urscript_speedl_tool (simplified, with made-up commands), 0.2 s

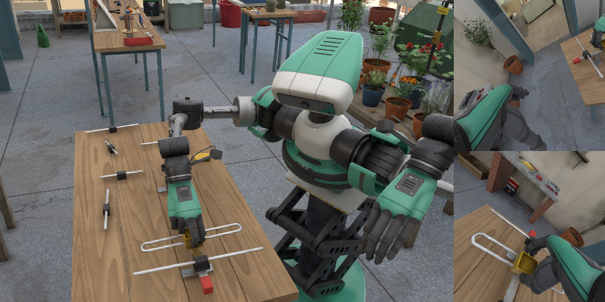R -67 666 723, 1 100 1, 30 0 -95, 33, tips 15 22 124, 29 69 125, 11 70 125, -10 43 56, -22 42 51. L 305 494 544, 0 100 0, 75 0 66, 96, tips 15 12 123, 21 -106 124, 4 -106 125, -13 -107 122, -28 -104 102. Base. Camera 758, 1 51 86, 100 -3 0

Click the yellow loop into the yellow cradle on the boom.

right: speedl(in_tool([-0.001, 0.001, 0.008, 0.00, 0.00, 0.00]), a=5)
right: rq_move(181)
right: set_thumb([-0.027, -0.230, 0.111])
right: set_index([0.039, 0.111, 0.039])
right: set_middle([0.026, 0.112, 0.048])
right: set_ring([0.000, 0.000, 0.000])
right: set_little([0.000, 0.000, 0.000])
left: speedl(in_tool([0.000, 0.000, 0.000, 0.00, 0.00, 0.00]), a=5)
left: rq_move(0)
left: set_thumb([0.000, 0.000, 0.000])
left: set_index([0.000, 0.000, 0.000])
left: set_middle([0.000, 0.000, 0.000])
left: set_ring([0.000, 0.000, 0.000])
left: set_little([0.000, 0.000, 0.000])
set_base([0.000, 0.000, 0.00])
